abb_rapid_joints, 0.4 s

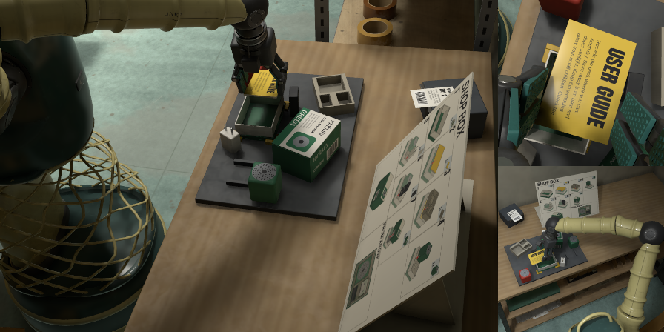R joints 151 34 31 108 -34 -57 132, 689 -171 121, 4 26 -97, 99 -16 0, 73. Torso joints 444. Camera 814 -1223 928, -12 70 -71, 99 7 -10
MoveAbsJ [151.4,33.6,30.7,108.3,-33.8,-56.5,132.1], vmax, fine, tool0;
g_MoveTo 73.0;
Set_torso [443.5];

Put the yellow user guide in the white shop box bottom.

MoveAbsJ [152.8,29.7,28.4,108.4,-35.5,-59.5,133.1], vmax, fine, tool0;
g_MoveTo 63.9;
